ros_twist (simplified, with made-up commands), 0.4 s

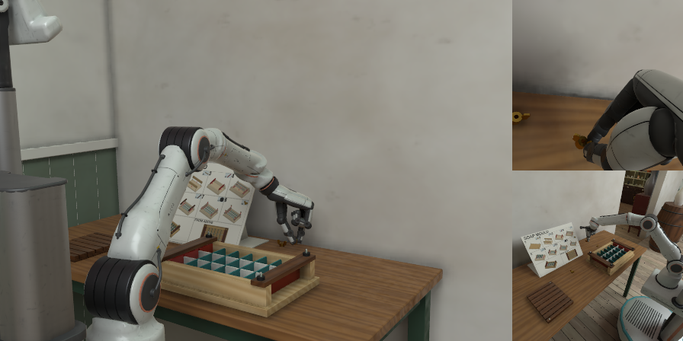R 848 58 60, 7 -6 -100, 78 -62 9, 0, tips 21 55 176, 23 75 178, 9 63 89, -14 60 80, -31 59 72. Base. Camera -652 -774 558, 83 54 -16, 54 -84 -2

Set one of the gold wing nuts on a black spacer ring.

twist: {linear: {x: -0.141, y: -0.101, z: 0.062}, angular: {x: 0.03, y: -0.02, z: -0.06}}
gripper: {position: 0.000}
thumb: {thumb_x: 0.000, thumb_y: 0.000, thumb_z: 0.000}
index: {index_x: 0.000, index_y: 0.000, index_z: 0.000}
middle: {middle_x: 0.000, middle_y: 0.000, middle_z: 0.000}
ring: {ring_x: 0.000, ring_y: 0.000, ring_z: 0.000}
little: {little_x: 0.000, little_y: 0.000, little_z: 0.000}
cmd_vel: {linear: {x: 0.000, y: 0.000}, angular: {z: 0.000}}
